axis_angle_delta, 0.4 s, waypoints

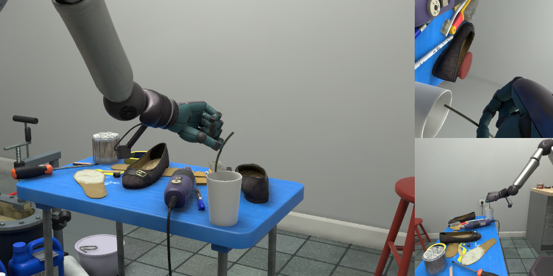R 626 189 161, 81 -35 -46, 40 92 0, 0, tips 18 36 107, 20 48 107, 7 45 64, -10 42 58, -21 41 52. Camera 286 -804 424, 28 93 -23, 96 -29 1

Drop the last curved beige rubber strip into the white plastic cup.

position: 0.7 -1.2 0.2; rotation: -0.46 -0.89 -0.03 2.0; thumb: 0.0 0.4 -0.2; index: 0.1 -0.4 -0.3; middle: 0.0 0.0 0.0; ring: 0.0 0.0 0.0; little: 0.1 -0.1 0.1
